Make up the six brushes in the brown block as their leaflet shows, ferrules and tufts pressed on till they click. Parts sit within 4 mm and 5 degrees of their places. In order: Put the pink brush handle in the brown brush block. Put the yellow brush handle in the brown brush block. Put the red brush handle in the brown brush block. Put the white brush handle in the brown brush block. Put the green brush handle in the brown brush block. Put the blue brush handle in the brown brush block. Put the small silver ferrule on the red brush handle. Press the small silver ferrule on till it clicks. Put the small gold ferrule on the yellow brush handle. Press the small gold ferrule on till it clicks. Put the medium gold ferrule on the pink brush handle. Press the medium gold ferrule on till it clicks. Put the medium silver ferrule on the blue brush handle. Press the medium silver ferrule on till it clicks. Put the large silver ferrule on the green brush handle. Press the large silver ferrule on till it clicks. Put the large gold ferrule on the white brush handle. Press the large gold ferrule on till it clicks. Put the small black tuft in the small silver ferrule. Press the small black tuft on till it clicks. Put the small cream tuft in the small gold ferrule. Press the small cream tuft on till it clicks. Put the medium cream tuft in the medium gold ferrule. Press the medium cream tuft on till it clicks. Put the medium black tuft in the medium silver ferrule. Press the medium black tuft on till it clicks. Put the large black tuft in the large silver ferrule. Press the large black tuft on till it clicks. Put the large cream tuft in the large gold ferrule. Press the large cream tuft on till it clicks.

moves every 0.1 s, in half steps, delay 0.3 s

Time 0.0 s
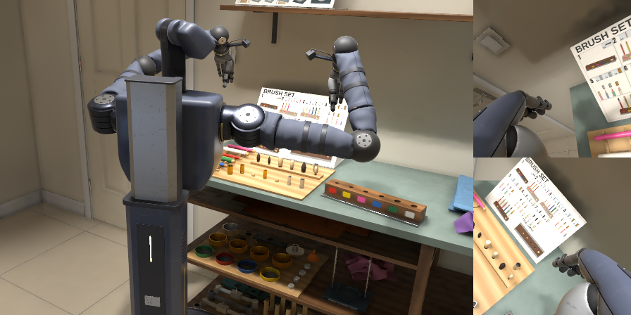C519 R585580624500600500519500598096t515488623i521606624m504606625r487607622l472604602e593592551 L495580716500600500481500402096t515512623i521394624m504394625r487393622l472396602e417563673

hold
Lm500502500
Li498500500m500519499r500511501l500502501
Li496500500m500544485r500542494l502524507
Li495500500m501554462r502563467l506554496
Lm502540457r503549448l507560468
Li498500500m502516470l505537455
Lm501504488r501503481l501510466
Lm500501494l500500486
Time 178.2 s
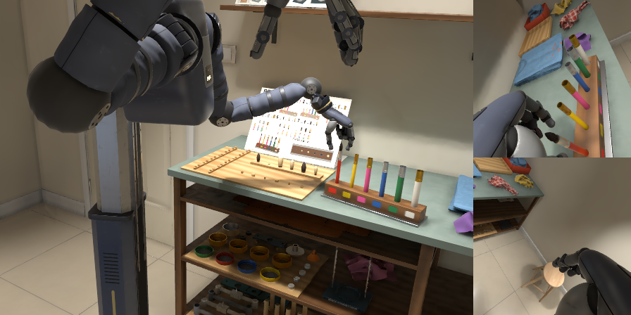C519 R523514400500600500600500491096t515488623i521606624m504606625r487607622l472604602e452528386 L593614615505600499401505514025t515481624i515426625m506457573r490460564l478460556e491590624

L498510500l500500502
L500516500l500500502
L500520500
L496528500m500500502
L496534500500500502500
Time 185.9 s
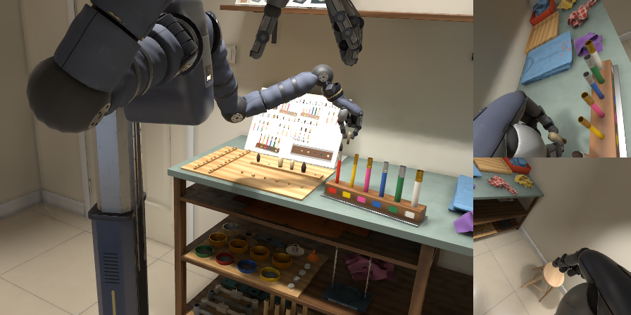C519 R523514400500600500600500491096t515488623i521606624m504606625r487607622l472604602e452528386 L601604616501600500401501510001t515464624i516441625m506455567r490459559l478459553e504586624

hold
L500500500
hold
L500502500
L506506502
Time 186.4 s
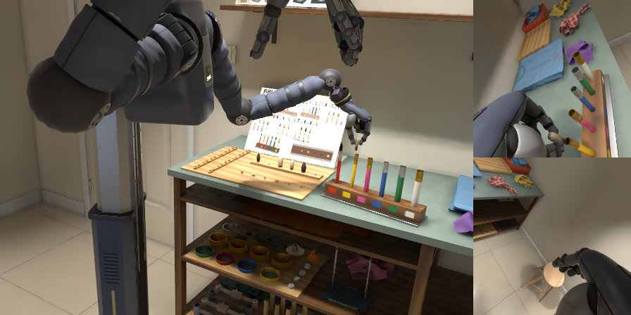C519 R523514400500600500600500491096t515488623i521606624m504606625r487607622l472604602e452528386 L605606608501600499401502514001t515464624i516441625m506455567r490459559l478459553e507587620

L510510502
L508512500
L502512500
L498512500
L498512500
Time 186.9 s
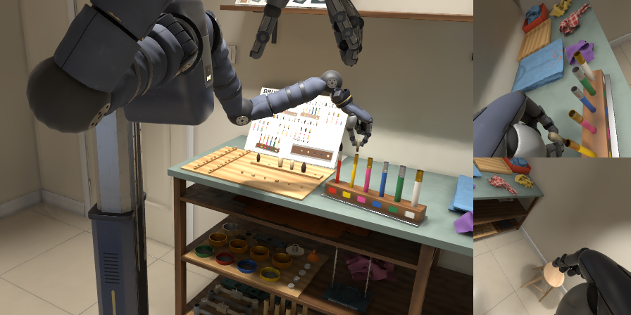C519 R523514400500600500600500491096t515488623i521606624m504606625r487607622l472604602e452528386 L607608608502600499401502514001t515464624i516441625m506455567r490459559l478459553e508588619

L498512500
L498514500
L494516500
L492516500
L494510500
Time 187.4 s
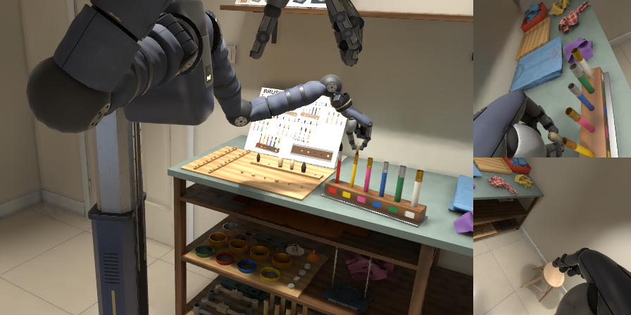C519 R523514400500600500600500491096t515488623i521606624m504606625r487607622l472604602e452528386 L606612608502600499401502514001t515464624i516441625m506455567r490459559l478459553e506588619

hold
hold
L500500500
hold
hold
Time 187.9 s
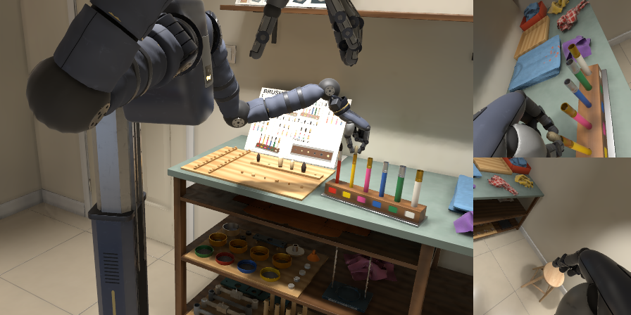C519 R523514400500600500600500491096t515488623i521606624m504606625r487607622l472604602e452528386 L605614608502600499401502514000t516463624i516441625m506455567r490459559l478459553e505589619

hold
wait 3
Lt499497499r500499500
L498498500t500499500i500501500
L498498498t500501500i500499500r500501500
L496500498500500498500t501502500i500498500r500501500
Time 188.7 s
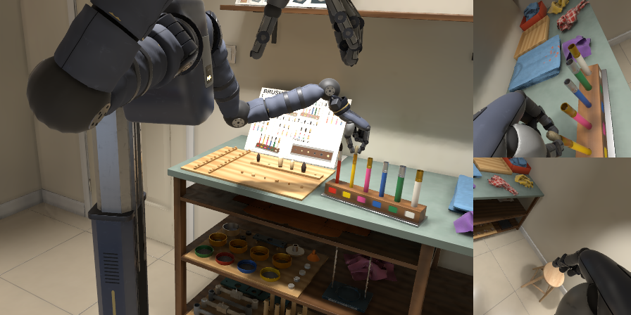C519 R523514400500600500600500491096t515488623i521606624m504606625r487607622l472604602e452528386 L605614608502600499401502514000t516463624i516442625m506455567r490459559l478459553e505589619

L494502496t501503500i500497500
L492504496500500498500t500504500i499495500
L492502494t499513500i499488500m500500502r500500502l500500502
L492502494500500498500t499514500i499487500r500501503l500500503
L490504494500500496500i500491500m500500502r500502503l500500503
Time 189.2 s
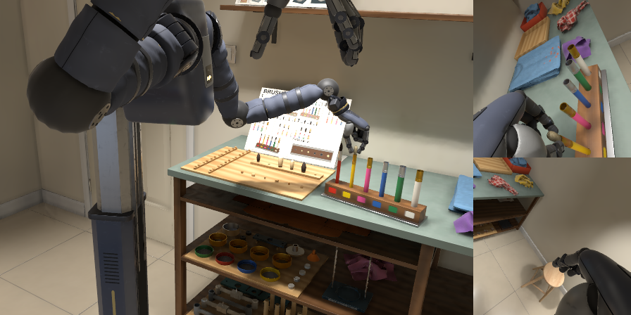C519 R523514400500600500600500491096t515488623i521606624m504606625r487607622l472604602e452528386 L604614608503600499401503514003t516466624i516439625m506455567r490460559l478459553e503590619

L488506494m500500502r500500502
L492506496500500498500m500501505r500500502l500500502
L496510498r500500502
L500514500r500500502
L500520500r500499502l501501502
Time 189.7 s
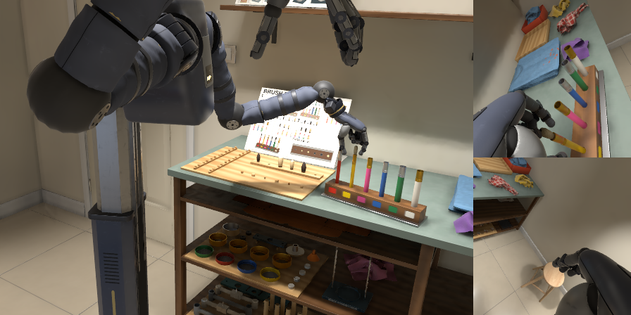C519 R523514400500600500600500491096t515488623i521606624m504606625r487607622l472604602e452528386 L601615606505600499401505514024t515480624i515426625m506456570r490461563l478459557e499591618

L498528500m500500502
L496536502
L496536502
Lm500499504
Lm500499505
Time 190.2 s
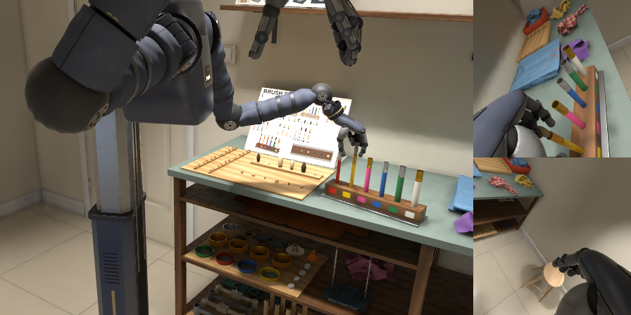C519 R523514400500600500600500491096t515488623i521606624m504606625r487607622l472604602e452528386 L601616606507600500401507514024t515480624i515426625m506457572r490460566l479460559e499592618

hold
hold
Lm500499506
L496532502
L496522502m499500506
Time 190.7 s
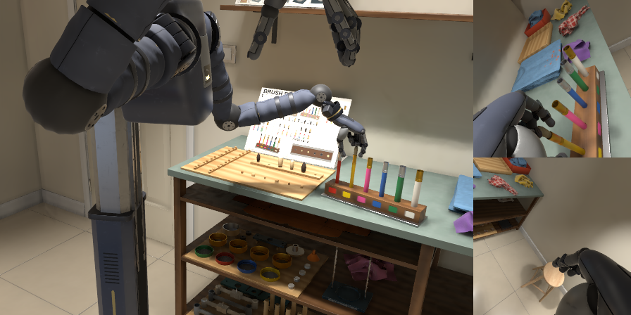C519 R522515400500600500600500491096t515488623i521606624m504606625r487607622l472604602e452528386 L602617606509600500401509514024t515480624i515426625m506456571r490460566l479460560e498592618

L496508502m499500506
L496498502m499500506
L498490502t500501501m500500504
L502478502500500508500
L506466502500500512500m500500499
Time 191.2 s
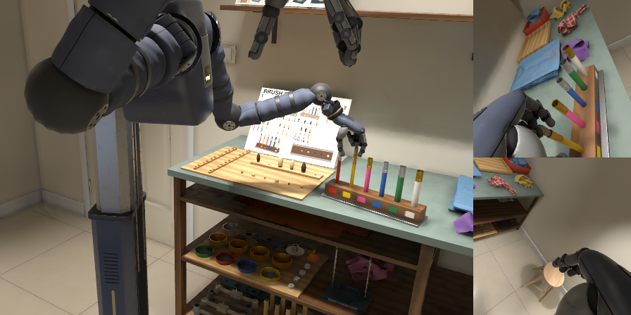C519 R523515400500600500600500491096t515488623i521606624m504606625r487607622l472604602e452528386 L601616606507600500401507514024t515480624i515426625m506456576r490460566l479460560e498592618

L506450504m500500497
L504444508t500495500i499503501m500500496
L483462535t500494500
L460490561500498502500i500504500
L447514578500494500500t500496499i500504499e441502526
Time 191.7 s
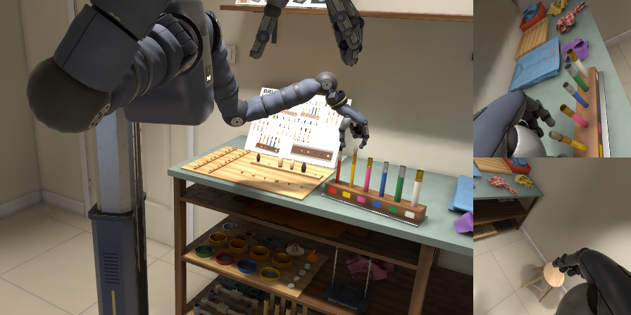C519 R523514400500600500600500491096t515488623i521606624m504606625r487607622l472604602e452528386 L602607607501600500401501514025t515481625i515426625m506456576r490460566l479460560e504589620

L443528584500490500500t501493499i501507499m500500497r500500498l500500498e433506520
L443536584500488500500t500498500i500502500m501500500r499500500l500501500e431504518
L445538584500488500500t500496499i500504499m500500499r500500499l500500499e432502514
L445540582500488500500t500503500i500499500m500500502r500500501l500500501
L445542582500486502500
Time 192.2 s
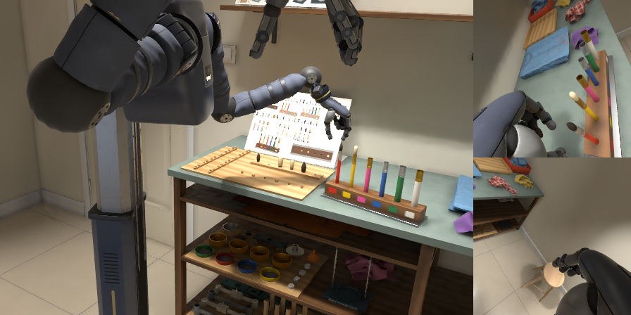C519 R523514400500600500600500491096t515488623i521606624m504606625r487607622l472604602e452528386 L588609627500600500400501507012t515472624i516432625m506457572r490460565l479461559e490588628

L445544582500486502500
L445546580500486500500
L445550580502486500500
L449552576502488500500i499500500
L456556568502490500500
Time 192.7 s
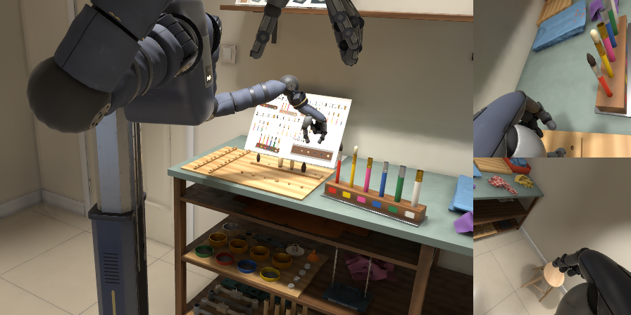C519 R523514400500600500600500491096t515488623i521606624m504606625r487607622l472604602e452528386 L575619647500600499400500496015t515474624i516432625m506457574r490460566l479461559e477588629

L464558555500490500500
L475554537
L485544519500496500500
L494526506
hold
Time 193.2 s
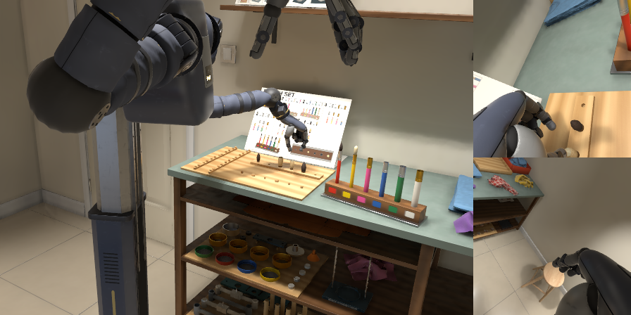C519 R523514400500600500600500491096t515488623i521606624m504606625r487607622l472604602e452528386 L562634665500600499401500486016t515474624i515431625m506457574r490460566l479461559e468588628

L500500500
hold
L500504500t500498500i500503500
L500520500t500497500m500500499
L500536500t500498500i500502500m499500500
L500540500t500498500i500502500m499500500
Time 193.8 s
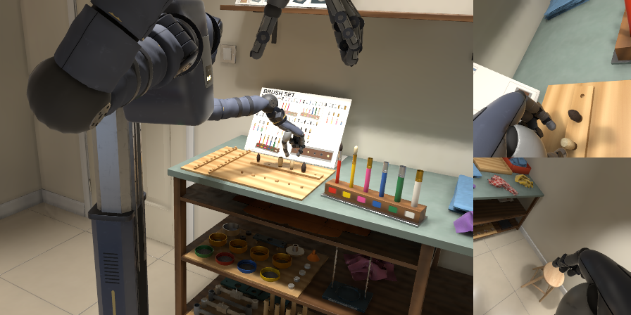C519 R523514400500600500600500491096t515488623i521606624m504606625r487607622l472604602e452528386 L561639667500600500401500485016t515474624i515431625m506457574r490460566l479461559e468588627

L500536500t500495499i501505499m500500497r500500498l500500498
L500528500t500499500i500502500m501500500r499500500l501500500
L500516500t500502500i500499500m500500501r500500501l500500501
L500506500
L500502500
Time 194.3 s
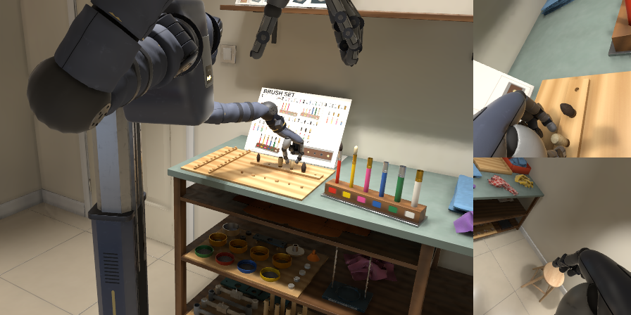C519 R523514400500600500600500491096t515488623i521606624m504606625r487607622l472604602e452528386 L561647667500600499401500485010t515471624i515435625m506457573r490460565l479461559e469590626

hold
Lt500496500i500503500
hold
Li500503500
Lt500497500i500503500
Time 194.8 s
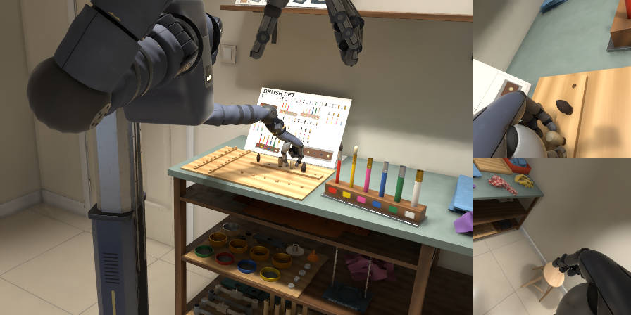C519 R523514400500600500600500491096t515488623i521606624m504606625r487607622l472604602e452528386 L561649667500600500401500485012t515472624i516434625m506457574r490460566l478461560e470590625

Li500503500
Lt500497500i500504500
Lt500497500i500504500
Lt500499500i500501500
Lt500496498i500504498m500500498r500500498l501500498
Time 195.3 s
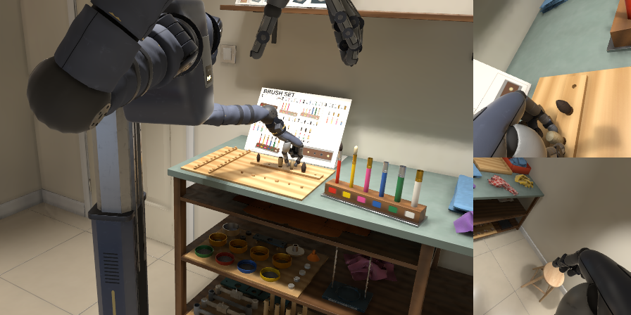C519 R523514400500600500600500491096t515488623i521606624m504606625r487607622l472604602e452528386 L561649667500600500401500485005t515467624i516439625m506457574r490460566l478461560e470590625

Lm500500497r500500497
L500494500t500494499i501506499r500500497l501500497
L500482500i501505499m500500497r500500497
L500464500m500500497r500500497l500500498
L498448500m500500497l500500498e492494506
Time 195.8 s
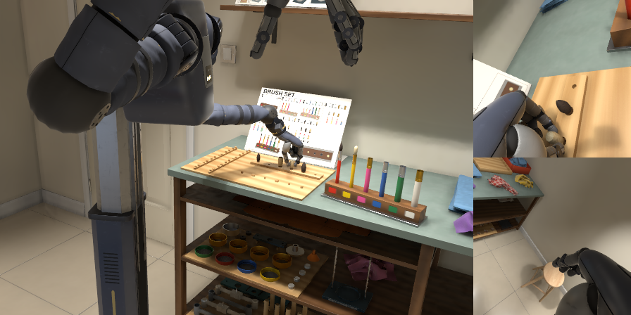C519 R523514400500600500600500491096t515488623i521606624m504606625r487607622l472604602e452528386 L561649667500600499401500485003t515467624i516440625m506457571r490460564l479461558e470590625

L498454500
L500478500t501494498m500499498r500499498l500499498
hold
hold
hold
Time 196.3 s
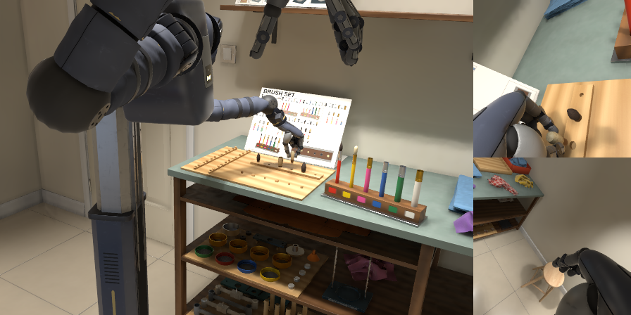C519 R523514400500600500600500491096t515488623i521606624m504606625r487607622l472604602e452528386 L561639667501600500401501485003t515466624i516441625m506456568r490460561l479460555e468589626

L519478481
L539456463500502500500
L558448448500504500500
L572454440500508500500
L580454437500510500500
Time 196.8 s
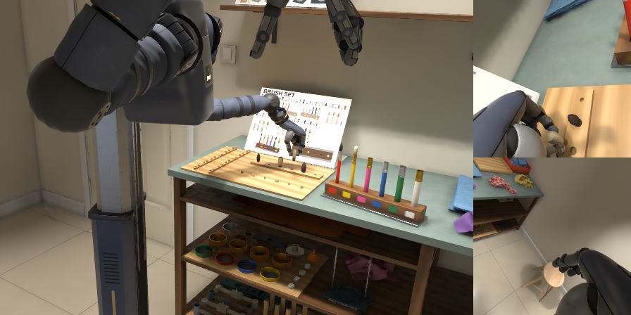C519 R523514400500600500600500491096t515488623i521606624m504606625r487607622l472604602e452528386 L564636664501600499401501485003t515466624i516440625m506455567r491459559l479460554e468589627

L580456437500510500500
L580458435500510500500
L578460433498512500500
L576460429498512498500
L573460425500512498500
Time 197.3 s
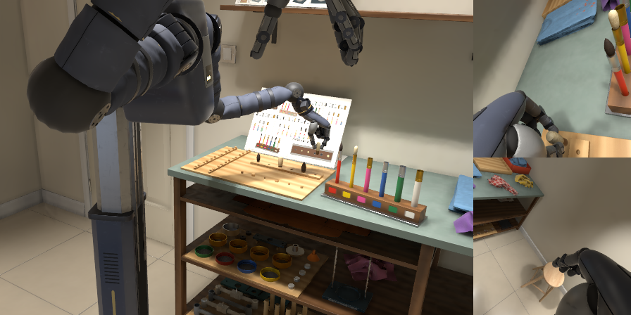C519 R523514400500600500600500491096t515488623i521606624m504606625r487607622l472604602e452528386 L584623648500600500400500493003t515466624i516440625m506455567r491459559l479460554e482589628

L569462424500512500500
L565462420498512500500e569494470
L557464414498512498500e563496464
L551466408498512498500e557496464
L539470411500510498500e547498464
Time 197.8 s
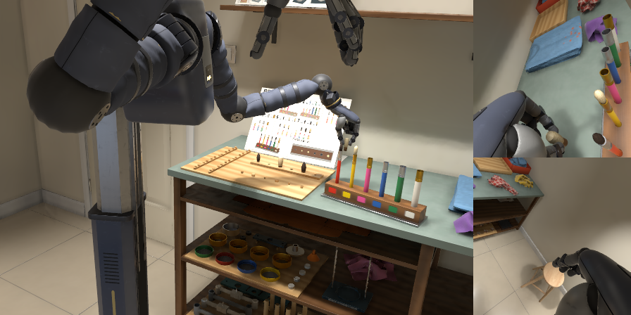C519 R523514400500600500600500491096t515488623i521606624m504606625r487607622l472604602e452528386 L604613628500600499400500504003t515466624i516440625m506455567r491459559l479460554e502586625

L527478417500508498500
L514492429
L506502448
L501504474500502500500t502495499r499499499
L500502492
